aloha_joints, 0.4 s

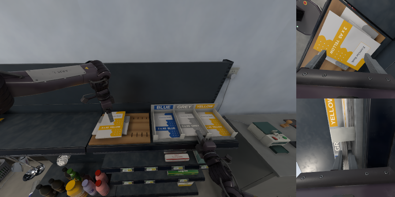R joints -10 71 -48 119 58 -15 -43, 494 -319 1075, 100 -1 -6, -6 0 -100, 11. L joints 119 26 -125 74 -77 31 72, 586 211 1171, 0 0 -100, 88 47 0, 100. Torso joints 866. Base. Camera 144 -5 1594, 81 -3 -58, -4 -100 0
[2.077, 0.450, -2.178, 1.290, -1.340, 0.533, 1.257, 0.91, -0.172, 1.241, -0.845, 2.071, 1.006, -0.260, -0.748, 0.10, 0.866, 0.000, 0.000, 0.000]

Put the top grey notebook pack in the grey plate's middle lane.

[2.076, 0.449, -2.179, 1.288, -1.339, 0.534, 1.256, 0.91, -0.170, 1.224, -0.848, 2.055, 1.008, -0.245, -0.751, 0.00, 0.866, 0.000, 0.000, 0.000]
